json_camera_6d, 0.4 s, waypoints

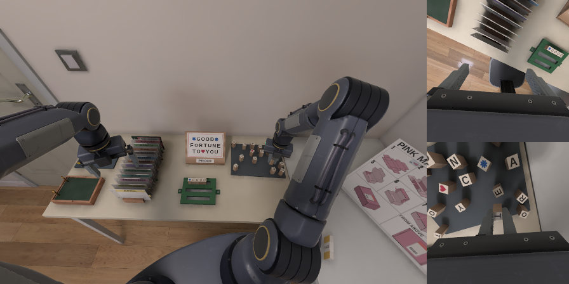R 280 88 844, 0 64 77, 95 23 -20, 16. L -314 86 583, 0 65 76, 94 -25 22, 110. Base. Camera 776, 0 -65 -76
{"right": {"position": [0.280, 0.088, 0.844], "rotation": [0.306, -0.730, 0.612, 0.952, 0.235, -0.197], "gripper": 0.016}, "left": {"position": [-0.314, 0.086, 0.583], "rotation": [-0.335, -0.718, 0.611, 0.942, -0.255, 0.218], "gripper": 0.110}, "base": [0.000, 0.000, 0.000]}

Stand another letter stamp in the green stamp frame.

{"right": {"position": [0.220, 0.086, 0.805], "rotation": [0.025, -0.761, 0.648, 1.000, 0.020, -0.015], "gripper": 0.000}, "left": {"position": [-0.314, 0.086, 0.583], "rotation": [-0.335, -0.719, 0.609, 0.942, -0.255, 0.218], "gripper": 0.110}, "base": [0.000, 0.000, 0.000]}
